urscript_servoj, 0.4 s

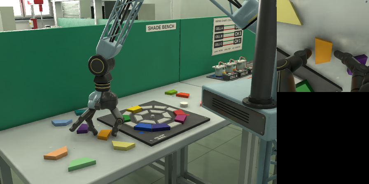R joints -56 43 -3 109 5 27 -8, 430 517 12, 1 2 -100, 52 85 2, 56, tips 0 -41 175, 30 125 157, 0 39 178, -30 125 157. Torso joints 581. Base. Camera -628 779 496, 89 -35 -29, -37 -93 -3
servoj([-0.9823, 0.7518, -0.0463, 1.8951, 0.0826, 0.4735, -0.1438])
rq_move(161)
set_thumb([0.000, -0.041, 0.175])
set_index([0.030, 0.125, 0.157])
set_middle([0.000, 0.039, 0.178])
set_ring([-0.030, 0.125, 0.157])
set_torso([0.581])
set_base([0.000, 0.000, 0.0000])

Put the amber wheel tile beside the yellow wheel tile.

servoj([-0.9820, 0.7537, -0.0457, 1.8954, 0.0827, 0.4685, -0.1442])
rq_move(196)
set_thumb([0.000, -0.028, 0.176])
set_index([0.030, 0.126, 0.157])
set_middle([0.000, 0.030, 0.179])
set_ring([-0.030, 0.126, 0.157])
set_base([0.000, 0.000, 0.0002])
